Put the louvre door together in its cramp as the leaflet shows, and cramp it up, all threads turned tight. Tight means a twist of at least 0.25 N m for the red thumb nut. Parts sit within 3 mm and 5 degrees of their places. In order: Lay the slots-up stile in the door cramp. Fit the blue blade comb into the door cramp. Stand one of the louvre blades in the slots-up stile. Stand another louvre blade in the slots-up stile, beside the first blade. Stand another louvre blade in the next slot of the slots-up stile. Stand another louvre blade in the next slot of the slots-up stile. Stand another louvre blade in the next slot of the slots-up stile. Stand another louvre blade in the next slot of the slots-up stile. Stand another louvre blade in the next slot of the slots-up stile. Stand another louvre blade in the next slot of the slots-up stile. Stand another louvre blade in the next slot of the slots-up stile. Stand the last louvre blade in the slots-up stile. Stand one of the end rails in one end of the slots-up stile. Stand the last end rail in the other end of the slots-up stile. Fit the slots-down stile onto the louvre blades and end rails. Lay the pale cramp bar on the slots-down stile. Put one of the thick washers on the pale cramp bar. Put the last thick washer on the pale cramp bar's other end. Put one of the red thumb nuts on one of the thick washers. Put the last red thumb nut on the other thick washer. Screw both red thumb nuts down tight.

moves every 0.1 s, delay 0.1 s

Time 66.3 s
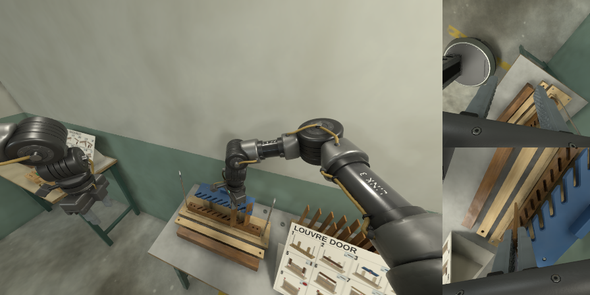C534 R513655349500600500461500592006e566559333 L402622322500600500500500600052e360535281

hold
hold
hold
R504500503
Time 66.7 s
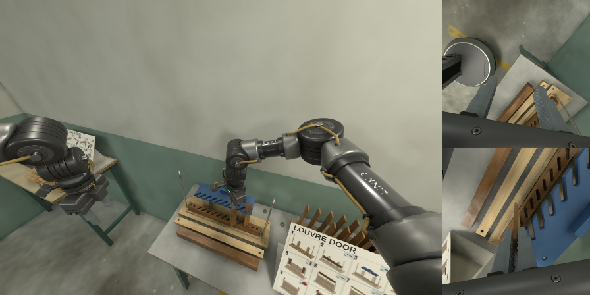C534 R513655349500600500461500592006e566559333 L401622322500600500500500600052e360535281

R509500505
R514500507
R515499506
R517499507
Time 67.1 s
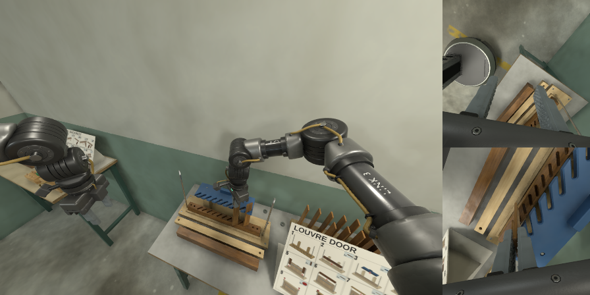C534 R517655351500600500461500592006e568559333 L402622322500600500500500600052e360535281

R517500507
R515503506
R511506505
R506509503
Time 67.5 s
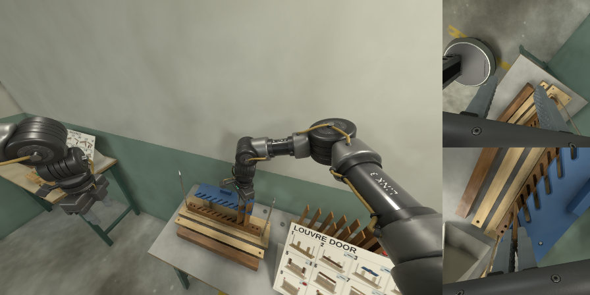C534 R523655353500600500461500592006e573559332 L402622322500600500500500600052e360535281

R502510501
R500510500
R500510499
R500507499
